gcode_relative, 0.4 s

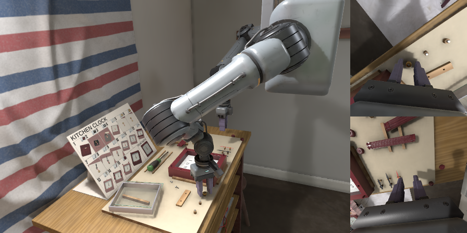R 325 -270 116, 0 0 -100, -3 -100 0, 26. L 280 161 36, 0 0 -100, 71 70 0, 31. Base. Camera -9 960 697, 41 -83 -37, -90 -42 -6

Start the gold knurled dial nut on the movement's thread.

T2 G91 G1 X0.0 Y0.0 Z0.0 A0.0 B0.0 C0.0 S0.0
